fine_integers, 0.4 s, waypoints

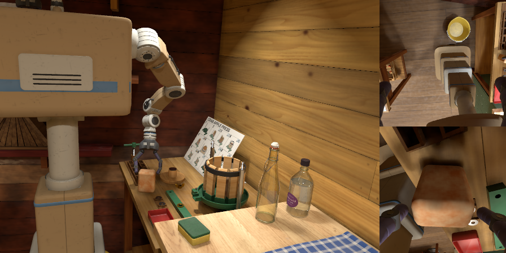R 240 -346 902, -35 13 -93, -34 -94 0, 86, tips 0 -52 146, 0 51 146. L 390 123 1492, 0 0 -100, 0 -100 0, 126, tips 0 75 146, 0 -74 147. Base. Camera -1060 -61 1476, 91 -34 -25, -33 -94 6
23978,-34642,90201,-29722,5170,5798,8621,0,-5175,14613,0,5106,14629,39035,12308,149158,-31399,5,20,12610,0,7455,14602,0,-7406,14654,0,0,0

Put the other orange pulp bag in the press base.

24058,-34665,89507,-29752,5191,5715,8350,0,-4926,14613,0,4809,14627,39068,12336,149144,-31389,4,26,12610,0,7455,14602,0,-7406,14654,-1,-2,2
